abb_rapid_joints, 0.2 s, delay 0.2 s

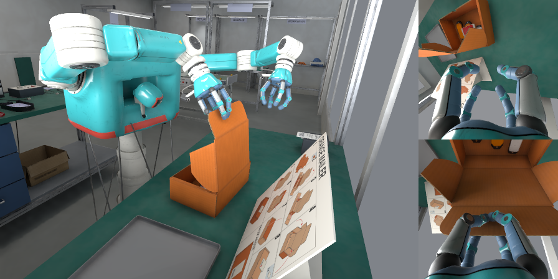R joints 102 43 -77 109 69 -83 42, 505 -62 275, 60 5 -80, 51 75 42, 1, tips 0 -5 121, 7 0 123, 0 9 122, -9 0 122. L joints 84 55 -58 75 112 -86 -14, 553 200 275, 2 -47 -88, -59 71 -39, 46, tips 0 30 123, 29 0 123, 0 -29 123, -29 0 123. Torso joints 410. Base. Camera 857 -648 475, -52 77 -37, 82 57 5
T_ROB_R: MoveAbsJ [102.1,42.5,-76.6,109.3,68.7,-82.9,41.7], vmax, fine, tool0;
T_ROB_R: g_MoveTo 1.1;
T_ROB_R: Set_thumb [0.0,-5.2,121.2];
T_ROB_R: Set_index [7.0,0.0,122.7];
T_ROB_R: Set_middle [0.0,9.3,121.7];
T_ROB_R: Set_ring [-9.1,0.0,122.1];
T_ROB_L: MoveAbsJ [83.6,55.4,-57.7,75.1,111.7,-85.8,-14.1], vmax, fine, tool0;
T_ROB_L: g_MoveTo 45.5;
T_ROB_L: Set_thumb [0.0,29.6,122.9];
T_ROB_L: Set_index [29.1,0.0,123.2];
T_ROB_L: Set_middle [0.0,-29.3,123.2];
T_ROB_L: Set_ring [-28.7,0.0,122.8];
Set_torso [409.5];
Set_base [0.0,0.0,0.0];

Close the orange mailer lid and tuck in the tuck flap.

T_ROB_R: MoveAbsJ [98.3,39.9,-88.0,124.3,34.2,-89.5,63.2], vmax, fine, tool0;
T_ROB_R: g_MoveTo 0.0;
T_ROB_R: Set_thumb [0.0,14.7,106.7];
T_ROB_R: Set_index [-24.7,0.0,95.4];
T_ROB_R: Set_middle [0.0,-19.9,98.6];
T_ROB_R: Set_ring [21.5,0.0,97.6];
T_ROB_L: MoveAbsJ [83.7,55.1,-57.8,74.5,111.7,-85.9,-14.4], vmax, fine, tool0;
T_ROB_L: g_MoveTo 45.2;
T_ROB_L: Set_thumb [0.0,29.9,123.0];
T_ROB_L: Set_index [29.0,0.0,122.8];
T_ROB_L: Set_middle [0.0,-29.7,123.4];
T_ROB_L: Set_ring [-28.6,0.0,122.6];
